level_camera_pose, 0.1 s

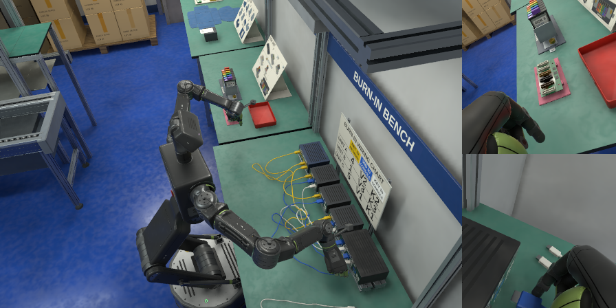R 352 1421 701, 29 96 1, 15 -3 -99, 7, tips 15 32 124, 16 62 125, 7 45 63, -10 43 56, -22 41 51. L -59 1327 1597, 15 99 7, 37 0 -93, 9, tips 15 -30 124, 15 -64 125, 6 -43 74, -10 -41 66, -21 -39 60. Base. Camera 1498, -6 70 71, 100 8 0
R588855425529596501515497401007t500500500i500500500m500500500r500500500l500500500 L485832649515599507537500407009t500500500i500500500m500500500r500500500l500500500 B500500500

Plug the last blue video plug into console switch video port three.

R591855426531595500513496401000t501510497i501489497l501500500 L485832649516599507537500407008
